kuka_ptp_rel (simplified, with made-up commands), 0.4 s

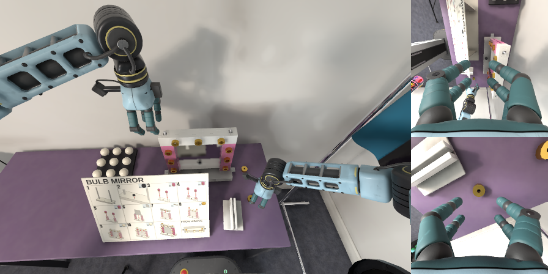R joints 55 49 -103 94 -121 54 -93, 381 -238 810, 0 0 -100, 87 -49 0, 57, tips 18 -36 131, 19 37 131, -19 37 131, -19 -37 131. L joints 93 39 -80 105 -84 102 66, 448 129 1201, 0 1 -100, 100 -1 0, 30, tips 18 23 131, 19 -23 131, -19 -23 130, -19 23 131. Torso joints 853. Base. Head -2 52. Camera 129 -4 1546, 61 -3 -79, -4 -100 0

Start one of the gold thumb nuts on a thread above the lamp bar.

R: PTP_REL {A1 -3.68, A2 -5.43, A3 -0.47, A4 -8.95, A5 -0.57, A6 -3.84, A7 -0.64}
R: GRIP(36.3)
R: SET_thumb({thumb_x 0.0, thumb_y 8.9, thumb_z -1.5})
R: SET_index({index_x 0.0, index_y -12.6, index_z -2.0})
R: SET_middle({middle_x 0.0, middle_y -12.4, middle_z -2.0})
R: SET_ring({ring_x 0.0, ring_y 12.5, ring_z -2.0})
